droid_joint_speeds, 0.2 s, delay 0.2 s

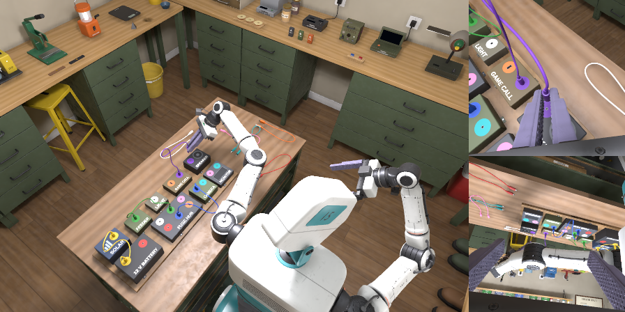R joints 85 20 -33 94 111 -96 -17, 382 21 381, -15 78 -61, -98 -19 0, 128. L joints 91 10 82 57 54 90 78, 344 670 153, -55 34 -76, 53 85 0, 11. Torso joints 359. Base. Camera -359 -79 1325, 52 36 -77, 58 -81 1

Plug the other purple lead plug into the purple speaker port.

[0.00, 0.00, 0.00, 0.00, 0.00, 0.00, 0.00, 0.00, -0.18, -0.10, 0.08, 0.16, 0.08, -0.13, 0.05, 1.00, 0.001, 0.000, 0.000, 0.00]
